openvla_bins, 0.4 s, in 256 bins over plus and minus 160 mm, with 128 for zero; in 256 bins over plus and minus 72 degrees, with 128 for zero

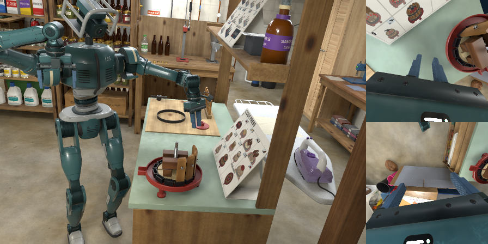R -495 -147 1171, -10 91 41, 94 -5 34, 110. L 65 13 1428, 10 96 25, -68 25 -69, 27. Base. Camera 798, 9 -91 -41

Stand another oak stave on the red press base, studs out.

128 128 128 128 128 128 255 134 91 212 131 96 114 63 128 128 128
